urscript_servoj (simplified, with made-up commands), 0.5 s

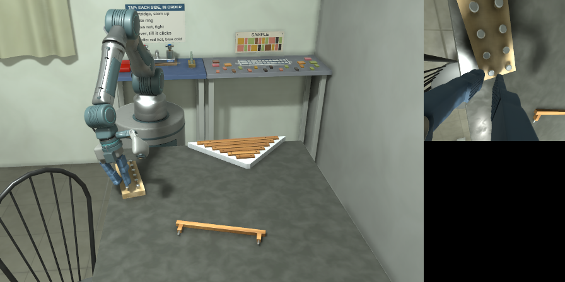R joints 36 36 97 19 48 -9, 535 -289 814, 16 19 -97, 62 74 25, 19. Torso joints 51. Base. Camera 1701 -596 1584, -78 43 -46, 48 88 0
servoj([0.6252, 0.6272, 1.6906, 0.3392, 0.8356, -0.1576])
rq_move(201)
set_torso([0.051])
set_base([0.000, 0.000, 0.0000])

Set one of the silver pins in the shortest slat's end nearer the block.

servoj([0.6186, 0.6577, 1.7023, 0.3545, 0.7894, -0.1719])
set_base([0.000, 0.000, -0.0001])
